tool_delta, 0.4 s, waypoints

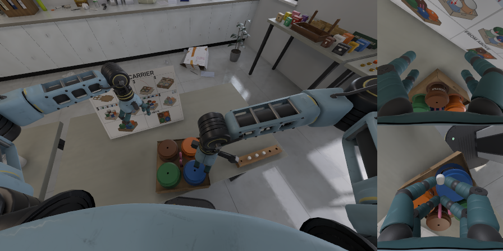R 61 480 159, 1 100 0, -40 1 -92, 9, tips 19 -12 131, 19 13 131, -19 6 128, -19 -6 128. L -236 480 365, 0 100 0, 63 0 77, 79, tips 19 48 131, 19 -47 131, -19 -48 131, -19 48 131. Base. Head 6 56. Camera 632, 0 83 55, 100 0 0

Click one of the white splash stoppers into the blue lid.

R456535499499500518491t500510496i500482492m500490495r500509495 L500500500500500500499t500500500i500499500m500499500r500500500 B500500500
